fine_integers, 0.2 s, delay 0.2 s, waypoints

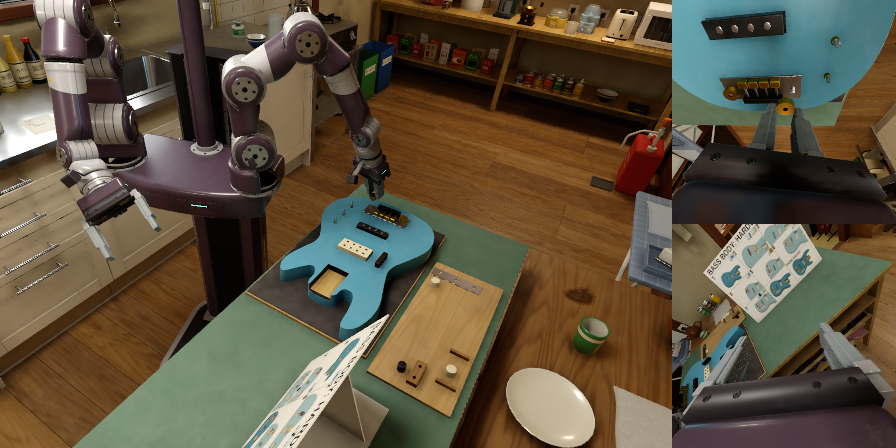R 377 43 1090, 48 73 -49, 64 -68 -37, 94. L -110 488 982, -27 19 -94, -57 -82 -1, 24. Base. Camera 965 549 1684, -78 -12 -61, -20 98 6
37733,4313,108953,-21763,-6062,-9989,9400,-10953,48826,98190,-28624,8881,4831,2381,0,0,0

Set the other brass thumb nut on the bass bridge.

37731,4315,108956,-21762,-6050,-9993,9400,-12277,48311,96890,-29119,7749,5013,1653,-59,57,-10
